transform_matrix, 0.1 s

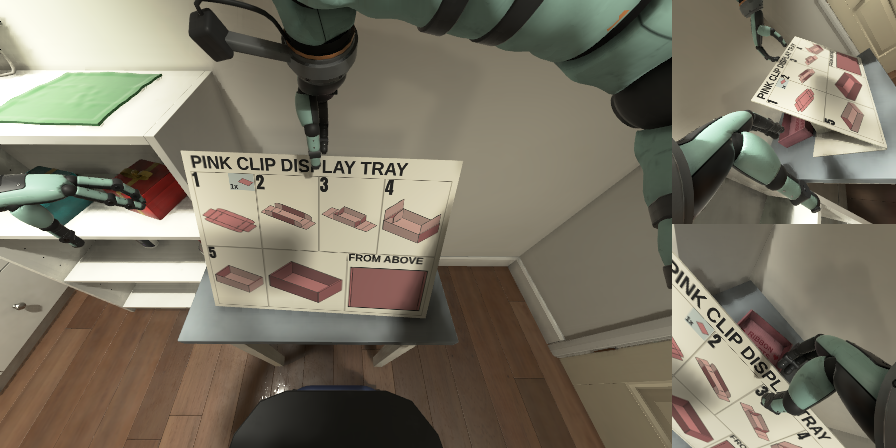R 469 29 1078, -23 0 -97, 97 1 -23, 38, tips 13 14 104, 17 64 105, 4 65 105. L 405 344 1002, 15 -21 -97, -55 79 -26, 81, tips 13 11 103, 18 -89 104, 4 -89 106. Base. Head 0 39. Camera 199 2 1267, 61 0 -79, 0 -100 0
right matrix: -0.010 0.973 -0.232 0.469 1.000 0.010 -0.003 0.029 -0.001 -0.232 -0.973 1.078; gripper: 0.038; thumb: 0.013 0.014 0.104; index: 0.017 0.064 0.105; middle: 0.004 0.065 0.105
left matrix: -0.821 -0.552 0.146 0.405 -0.571 0.793 -0.211 0.344 0.000 -0.257 -0.966 1.002; gripper: 0.081; thumb: 0.013 0.011 0.103; index: 0.018 -0.089 0.104; middle: 0.004 -0.089 0.106
base: 0.000 0.000 0.000
head: 0.001 0.681

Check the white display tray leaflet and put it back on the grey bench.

right matrix: -0.010 0.980 -0.198 0.463 1.000 0.009 -0.004 0.029 -0.002 -0.198 -0.980 1.096; gripper: 0.044; thumb: 0.013 0.010 0.104; index: 0.017 0.069 0.105; middle: 0.004 0.069 0.105
left index: 0.018 -0.089 0.105; middle: 0.004 -0.090 0.105
